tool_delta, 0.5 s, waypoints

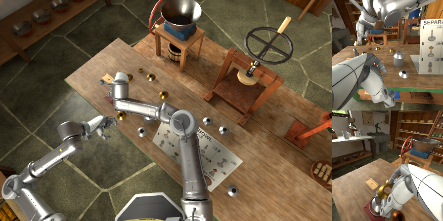R -288 974 604, -48 87 12, 30 3 96, 31, tips 14 18 125, 16 82 124, 7 48 67, -11 46 60. L -283 1024 344, 47 86 -18, -36 0 -93, 38, tips 13 -14 127, 16 -88 129, 7 -47 80, -11 -43 71. Base. Camera 1155, 0 91 41, 100 0 0

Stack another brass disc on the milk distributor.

R503501508499501501485t502529491i504474490m500500500r500499500 L501500501500500500501t500500500i500500500m500500500r500500500 B500500500
